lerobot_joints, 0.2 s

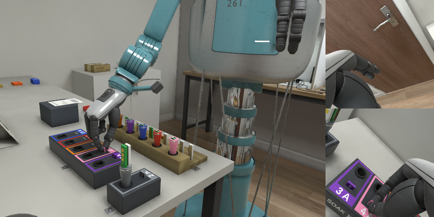R joints 15 20 -24 91 -6 -66 51, 497 -264 56, 3 0 -100, 92 -39 3, 0, tips 15 41 124, 17 55 125, 6 45 63. L joints 72 31 -72 121 38 -98 77, 463 92 310, 0 0 -100, -100 0 0, 96, tips 15 12 123, 21 -106 124, 4 -106 125. Torso joints 361. Base. Camera 947 70 313, -89 -36 -28, -39 92 4
{"right_j1.pos": 15.2, "right_j2.pos": 20.5, "right_j3.pos": -23.9, "right_j4.pos": 91.3, "right_j5.pos": -6.1, "right_j6.pos": -66.0, "right_j7.pos": 51.3, "right_grip.pos": 0, "right_thumb_x.pos": 15.3, "right_thumb_y.pos": 40.9, "right_thumb_z.pos": 123.6, "right_index_x.pos": 16.7, "right_index_y.pos": 54.5, "right_index_z.pos": 124.9, "right_middle_x.pos": 6.4, "right_middle_y.pos": 44.6, "right_middle_z.pos": 62.9, "left_j1.pos": 71.9, "left_j2.pos": 31.4, "left_j3.pos": -71.7, "left_j4.pos": 120.7, "left_j5.pos": 38.5, "left_j6.pos": -98.3, "left_j7.pos": 76.7, "left_grip.pos": 100, "left_thumb_x.pos": 15.2, "left_thumb_y.pos": 12.0, "left_thumb_z.pos": 123.1, "left_index_x.pos": 21.2, "left_index_y.pos": -105.7, "left_index_z.pos": 124.2, "left_middle_x.pos": 4.1, "left_middle_y.pos": -106.2, "left_middle_z.pos": 125.3, "t1.pos": 360.8, "forward.pos": 0.0, "left.pos": 0.0, "turn_left.pos": 0.0}

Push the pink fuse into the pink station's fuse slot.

{"right_j1.pos": 15.3, "right_j2.pos": 20.5, "right_j3.pos": -23.9, "right_j4.pos": 91.3, "right_j5.pos": -5.7, "right_j6.pos": -66.4, "right_j7.pos": 51.0, "right_grip.pos": 0, "right_thumb_x.pos": 15.4, "right_thumb_y.pos": 39.9, "right_thumb_z.pos": 123.6, "right_index_x.pos": 15.7, "right_index_y.pos": 56.5, "right_index_z.pos": 124.9, "right_middle_x.pos": 6.4, "right_middle_y.pos": 44.6, "right_middle_z.pos": 62.7, "left_j1.pos": 72.0, "left_j2.pos": 31.4, "left_j3.pos": -71.7, "left_j4.pos": 120.7, "left_j5.pos": 38.5, "left_j6.pos": -98.3, "left_j7.pos": 76.7, "left_grip.pos": 100, "left_thumb_x.pos": 15.2, "left_thumb_y.pos": 12.0, "left_thumb_z.pos": 123.1, "left_index_x.pos": 21.2, "left_index_y.pos": -105.7, "left_index_z.pos": 124.2, "left_middle_x.pos": 4.1, "left_middle_y.pos": -106.2, "left_middle_z.pos": 125.3, "t1.pos": 360.7, "forward.pos": 0.0, "left.pos": 0.1, "turn_left.pos": 0.0}
